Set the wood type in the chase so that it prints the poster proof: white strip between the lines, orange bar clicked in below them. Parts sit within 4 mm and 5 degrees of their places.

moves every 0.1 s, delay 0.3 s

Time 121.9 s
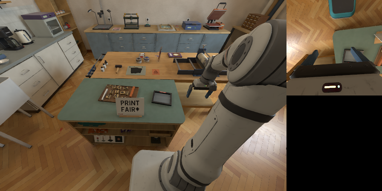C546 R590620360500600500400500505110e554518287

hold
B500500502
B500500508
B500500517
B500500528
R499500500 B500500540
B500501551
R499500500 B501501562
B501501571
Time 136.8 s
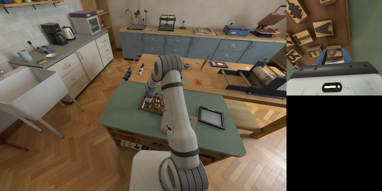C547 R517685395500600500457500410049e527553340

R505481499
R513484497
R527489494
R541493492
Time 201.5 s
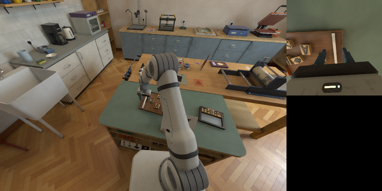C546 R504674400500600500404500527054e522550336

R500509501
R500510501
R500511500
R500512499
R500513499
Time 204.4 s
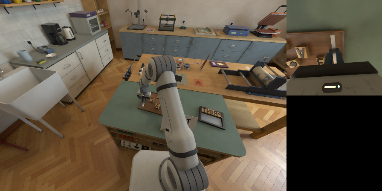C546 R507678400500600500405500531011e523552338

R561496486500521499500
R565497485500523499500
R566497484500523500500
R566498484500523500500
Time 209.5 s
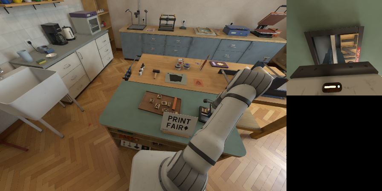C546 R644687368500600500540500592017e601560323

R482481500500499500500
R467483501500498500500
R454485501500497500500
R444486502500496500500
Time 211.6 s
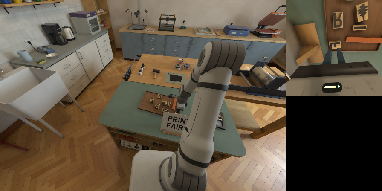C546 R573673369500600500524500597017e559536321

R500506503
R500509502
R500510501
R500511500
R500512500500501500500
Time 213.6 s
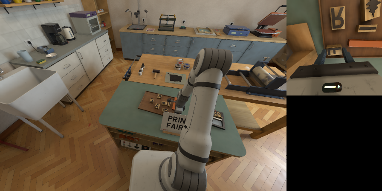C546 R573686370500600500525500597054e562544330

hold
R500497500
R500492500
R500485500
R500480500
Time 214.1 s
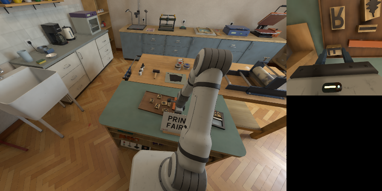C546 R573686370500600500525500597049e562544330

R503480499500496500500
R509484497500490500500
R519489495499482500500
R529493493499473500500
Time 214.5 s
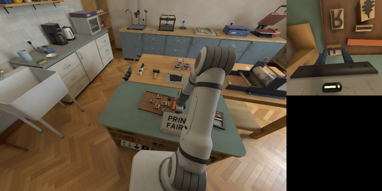C546 R574678370500600501523499597049e561539326

R537495492500465500500
R542496491500460500500
R545497490500457500500
R545498490500455499500
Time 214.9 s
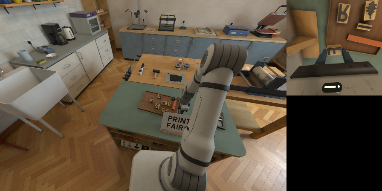C547 R585675368500600500486500599049e566538321

R546499490500455499500
R545499490499455499500
R545500490499455499500
R545500490500455499500
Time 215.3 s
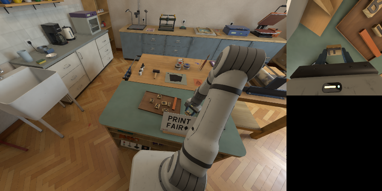C546 R601674364500600501436499577049e576539318

R545501489500456500500
R546502489500456500500
R546503490500455499500
R545503490500455499500
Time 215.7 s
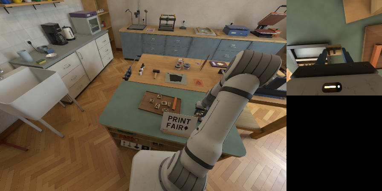C546 R623674359499600500401499515049e586542315

R545503490500456499500
R545504490500456499500
R542505490500458499500
R537505492500463500500
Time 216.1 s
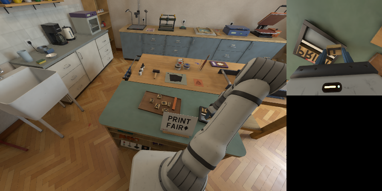C546 R639675356499600500409499460049e597548313

R529505494500471500500
R520505495500480499500
R512503497500487499500
R506502498500493500500
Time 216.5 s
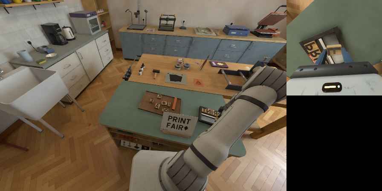C546 R656677352499600500445500417049e605554311

R503501500
hold
hold
hold
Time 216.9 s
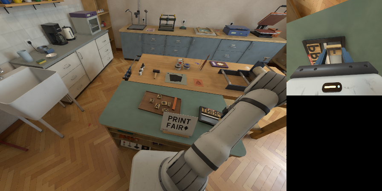C546 R661679351499600500459500409049e607556311

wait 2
R500505500
R500510500
R500514500
R500514500
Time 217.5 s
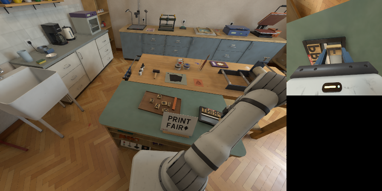C546 R661680351499600500459500409049e608556311

R501511502
R502508504
R503505506
R505502508
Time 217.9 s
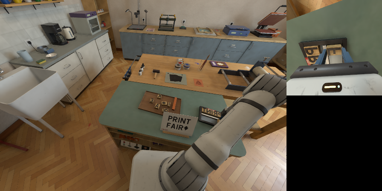C546 R661685352499600500459500409049e609560312

R505500508
R503501506
R502500503
hold
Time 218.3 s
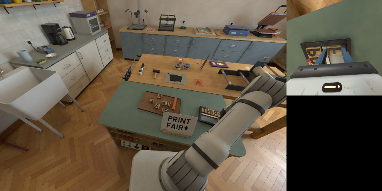C546 R663686354499600500459500409049e610563314

R501500499
R500500497
hold
hold
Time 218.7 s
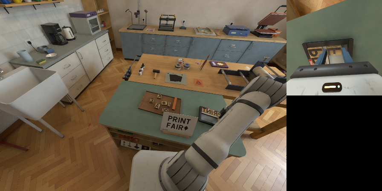C546 R663686355499600500459500409049e610563314

hold
R500500500500500500514
R500500500500500500505
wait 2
R500499500
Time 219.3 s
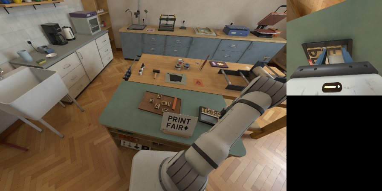C546 R663686354499600500459500409051e610563314

R500494499
R499487500
R492485502
R482487506
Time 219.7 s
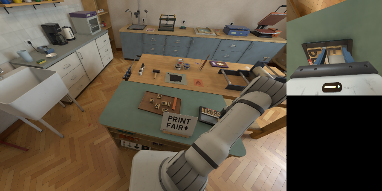C547 R663685354499600500459500409054e610562314

R469490510
R457492513
R448493515
R443494517
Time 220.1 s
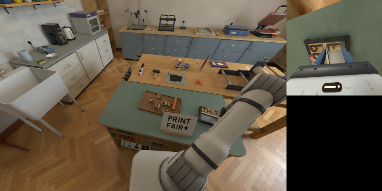C546 R658680356500600500459500409054e605557314

R440495518500499500500
R440496518
R440497518
R441497518
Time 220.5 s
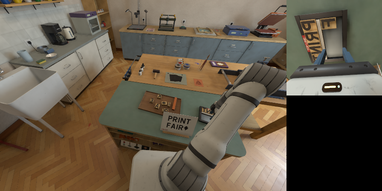C546 R633678363500600500460500409054e592549318

R440497518
R440498518
R440498518
R440499518
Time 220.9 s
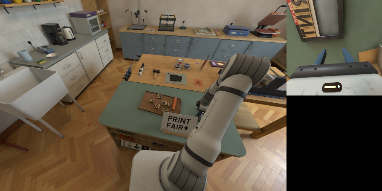C546 R611676370501600500460500408054e579544323

R441500518
R441500518
R440500518
R440501518
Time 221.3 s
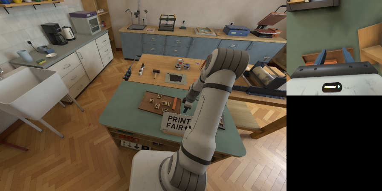C546 R586676377501600500460500408054e565542327

R440502518
R442503518
R448503516
R456504513
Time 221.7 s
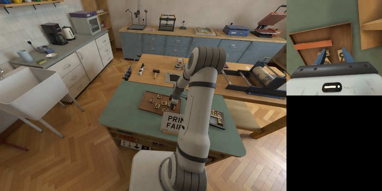C546 R557676386501600500460500408054e550543332

R468503510
R478503507
R488502504
R495501501
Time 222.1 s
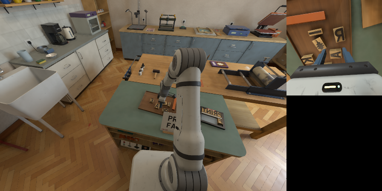C546 R540678391501600500460500408054e540546335

R499500500
hold
hold
hold
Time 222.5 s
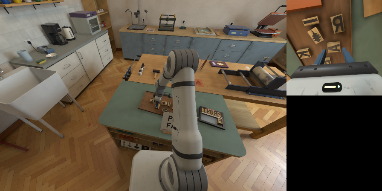C546 R535679393500600500460500408054e538547336

hold
R500506500
R500512501
R500515501
R500514500
R500510500
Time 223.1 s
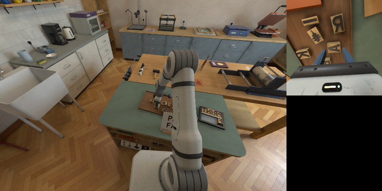C546 R535681393500600500460500408054e538548337

R500506500
hold
hold
hold
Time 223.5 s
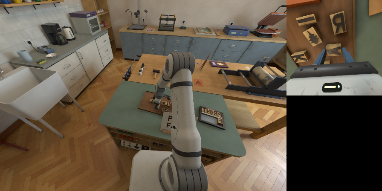C547 R535686393500600500460500408054e538551340

R500500500500500500487
hold
hold
hold
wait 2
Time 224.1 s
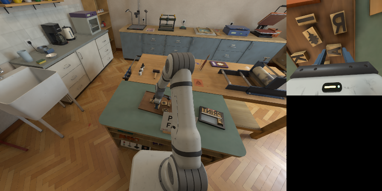C546 R535686393500600500460500408050e538551340

R500497500
R500492500
R500485500
R500480500
R505480498
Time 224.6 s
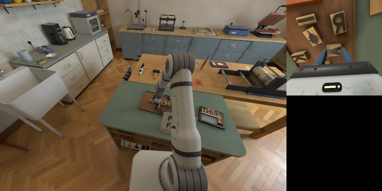C547 R535684393500600500460500408049e538550339

R513484496
R526489492
R538493488
R550495485
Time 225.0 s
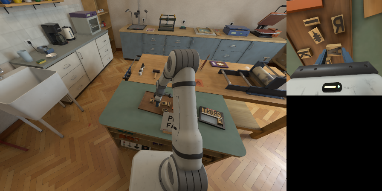C546 R539676392500600500460500408049e540545335

R557496483
R561496483
R562497482
R562498482
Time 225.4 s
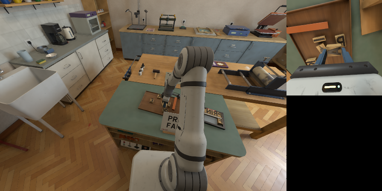C546 R557674387500600500460500408049e550542331

R562499481
R562500481
R562501482
R562501482
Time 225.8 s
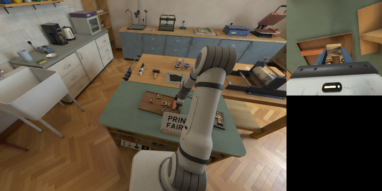C546 R583674379499600500460500408049e565541326

R562501482
R562502481
R562503482
R562504482
